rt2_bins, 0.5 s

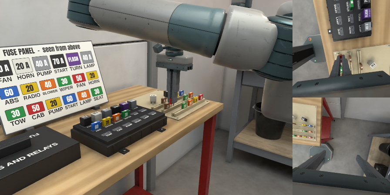R 412 -442 1154, 0 0 -100, 0 -100 0, 128. L 443 60 934, 0 0 -100, 100 3 0, 7. Base. Camera -34 766 1212, 62 -72 -31, -76 -65 1

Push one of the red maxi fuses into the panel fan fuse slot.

0 128 129 128 128 128 128 0 161 208 141 127 128 128 255 128 128 128
